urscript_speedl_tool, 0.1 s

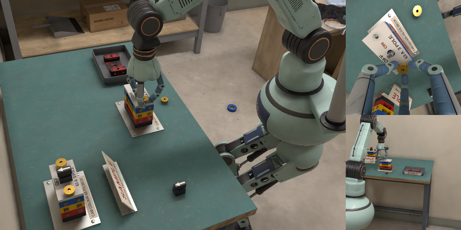R -26 686 809, 3 100 -1, 76 -3 -65, 30, tips 0 -21 145, 19 11 146, -20 16 148. Camera 796, 6 68 74, 100 -9 0

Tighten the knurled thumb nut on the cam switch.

speedl(in_tool([-0.005, -0.003, 0.004, 0.03, 0.02, -0.04]), a=5)
rq_move(201)
set_thumb([0.000, -0.012, 0.001])
set_index([0.000, 0.000, 0.000])
set_middle([0.000, 0.000, 0.000])
